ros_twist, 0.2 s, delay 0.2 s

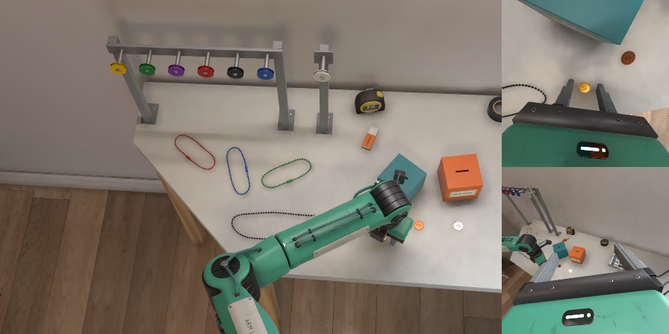R 571 -243 362, 78 49 -40, 55 -83 6, 110. L 592 119 12, 0 0 -100, -44 -90 0, 45. Camera 6 217 1672, 40 12 -91, 10 -99 -9

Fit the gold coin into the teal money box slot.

right_twist: {linear: {x: 0.000, y: 0.000, z: 0.000}, angular: {x: 0.00, y: 0.00, z: 0.00}}
right_gripper: {position: 0.110}
left_twist: {linear: {x: 0.000, y: 0.000, z: -0.002}, angular: {x: 0.00, y: 0.00, z: 0.00}}
left_gripper: {position: 0.045}
